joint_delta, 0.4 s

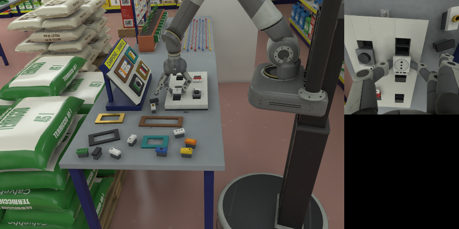R joints -5 30 -11 116 -3 40 -37, 539 -42 63, -1 -2 -100, 96 27 -1, 41, tips 0 -34 176, 30 103 173, 0 31 178, -30 95 176. Torso joints 821. Base. Camera 57 1186 773, 33 -77 -55, -94 -35 -7

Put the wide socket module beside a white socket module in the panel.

R496486496499488523498513t500493500i500510493m500507500r500512493 B500500500
